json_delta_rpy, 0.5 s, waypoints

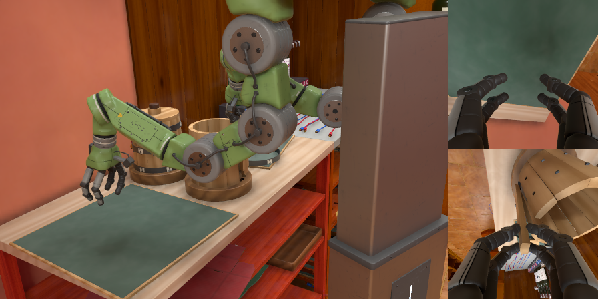R 480 -57 253, 36 -34 -87, 82 55 13, 6, tips 19 -10 146, 18 12 146, -18 11 146, -18 -11 146. L 493 420 138, 17 9 -98, -47 88 -1, 52, tips 19 34 146, 18 -34 147, -18 -34 146, -18 34 146. Base. Camera -606 755 643, 78 -53 -34, -57 -82 -5

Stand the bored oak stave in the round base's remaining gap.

{"right": {"position": {"x": 19.1, "y": 10.6, "z": -8.0}, "rotation": {"roll": -1.2, "pitch": 3.1, "yaw": -0.1}, "grip": 0.00, "thumb": {"thumb_x": -0.2, "thumb_y": 23.9, "thumb_z": -13.8}, "index": {"index_x": 0.0, "index_y": -36.2, "index_z": -22.9}, "middle": {"middle_x": 0.0, "middle_y": -33.1, "middle_z": -20.0}, "ring": {"ring_x": 0.0, "ring_y": 34.2, "ring_z": -21.2}}, "left": {"position": {"x": 0.4, "y": 0.3, "z": -0.3}, "thumb": {"thumb_x": 0.0, "thumb_y": -0.5, "thumb_z": -0.1}, "index": {"index_x": 0.0, "index_y": 0.2, "index_z": -0.2}, "middle": {"middle_x": 0.0, "middle_y": 0.6, "middle_z": 0.1}, "ring": {"ring_x": 0.0, "ring_y": -0.1, "ring_z": -0.1}}, "base": {"forward": 0.1, "left": 0.0, "turn_left": 0.0}}
